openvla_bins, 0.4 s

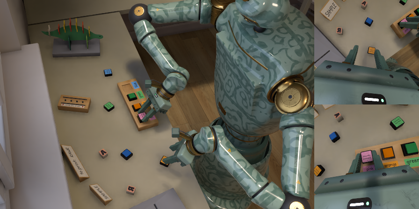R -55 42 1398, -63 67 40, -40 -72 58, 33. L 44 170 1205, -58 33 75, 42 -67 62, 49. Base. Camera 1147, 6 -64 -76

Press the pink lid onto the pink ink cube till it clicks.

127 130 130 128 128 128 53 128 128 128 128 128 128 113 128 128 128
